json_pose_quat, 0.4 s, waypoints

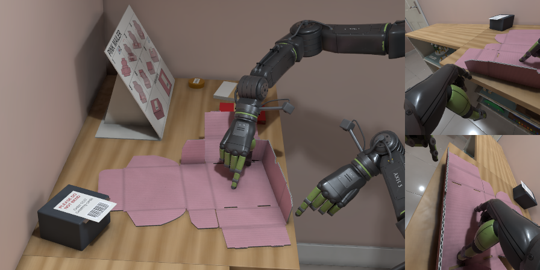R 533 -41 12, 1 1 -100, 43 90 1, 73, tips 15 -14 122, 15 105 124, 6 43 74, -10 40 66, -21 39 60. L 383 107 15, 42 -28 -86, -71 -70 -11, 58, tips 15 3 124, 15 -96 126, 6 -44 74, -10 -40 66, -21 -39 59. Base. Camera 748 1318 872, -7 -87 -48, -100 7 3
{"right": {"position": [0.533, -0.041, 0.012], "rotation": [0.002, 0.218, 0.976, 0.003], "gripper": 0.073, "thumb": [0.015, -0.014, 0.122], "index": [0.015, 0.105, 0.124], "middle": [0.006, 0.043, 0.074], "ring": [-0.010, 0.040, 0.066], "little": [-0.021, 0.039, 0.060]}, "left": {"position": [0.383, 0.107, 0.015], "rotation": [0.048, 0.885, -0.385, 0.256], "gripper": 0.058, "thumb": [0.015, 0.003, 0.124], "index": [0.015, -0.096, 0.126], "middle": [0.006, -0.044, 0.074], "ring": [-0.010, -0.040, 0.066], "little": [-0.021, -0.039, 0.059]}, "base": [0.000, 0.000, 0.000]}

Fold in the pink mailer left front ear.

{"right": {"position": [0.531, -0.043, 0.000], "rotation": [0.000, 0.218, 0.976, 0.003], "gripper": 0.071, "thumb": [0.016, -0.009, 0.124], "index": [0.016, 0.111, 0.122], "middle": [0.006, 0.044, 0.074], "ring": [-0.010, 0.040, 0.065]}, "left": {"position": [0.414, 0.126, 0.020], "rotation": [0.052, 0.873, -0.416, 0.250], "gripper": 0.048, "thumb": [0.014, -0.005, 0.124], "index": [0.015, -0.091, 0.126], "little": [-0.021, -0.039, 0.060]}}
